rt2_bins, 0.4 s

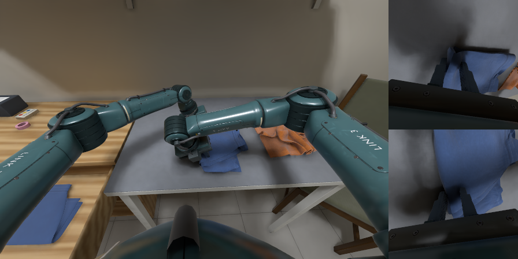R 434 -53 194, 28 -39 -88, 0 -92 40, 27. L 565 -62 193, 1 -39 -92, -1 -92 39, 27. Base. Head -3 41. Camera 113 -4 610, 75 -4 -66, -5 -100 0

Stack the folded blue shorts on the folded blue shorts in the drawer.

0 128 124 129 122 128 128 216 128 124 130 122 128 128 216 128 128 128 128 128
